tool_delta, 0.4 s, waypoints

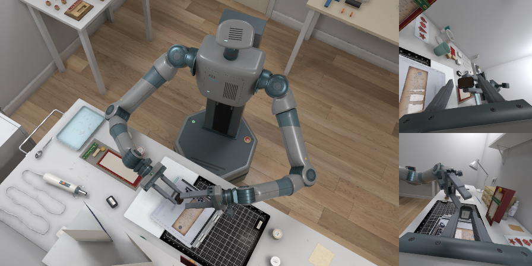R -31 1496 473, 77 26 -58, -59 -3 -80, 35. L 4 1483 455, -96 27 -2, -27 -94 22, 75. Base. Camera 1676, 4 88 47, 100 -4 0

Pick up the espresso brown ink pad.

R462480427501481500491 L481476522535502529498 B500500500
